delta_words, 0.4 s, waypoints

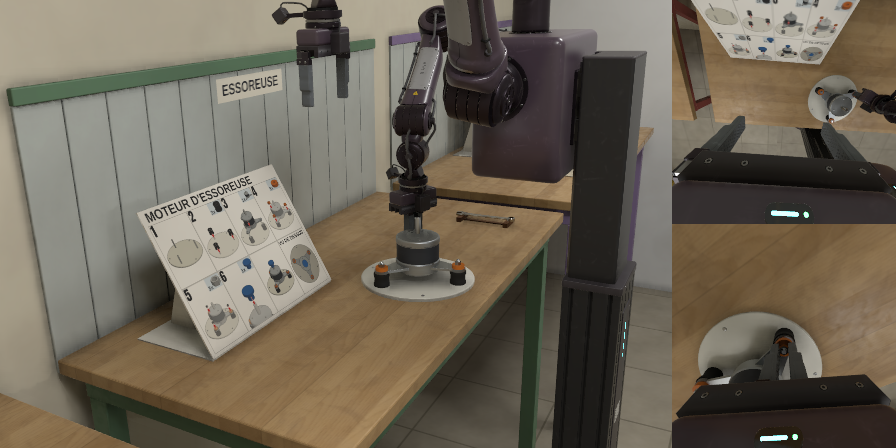R 168 552 1589, 0 100 -1, 82 0 57, 12. L -24 167 1297, 0 100 0, 52 0 85, 110. Base. Camera 619, -1 31 95, 100 3 0

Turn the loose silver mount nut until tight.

R right 0 cw 9 close 12 L right 0 tipaway 0 B500500500
